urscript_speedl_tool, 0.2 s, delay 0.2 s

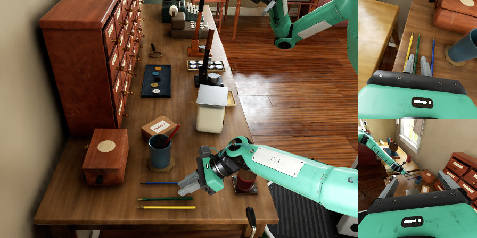R 241 268 995, -54 23 -81, -82 -37 44, 110. L 26 670 543, -75 66 -4, -5 0 100, 19. Camera 723, 1 61 79, 100 -2 0

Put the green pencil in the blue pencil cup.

speedl(in_tool([-0.001, 0.002, 0.001, 0.00, 0.00, 0.00]), a=5) # right
rq_move(0) # right
speedl(in_tool([-0.039, -0.001, 0.055, 0.00, 0.00, 0.00]), a=5) # left
rq_move(211) # left
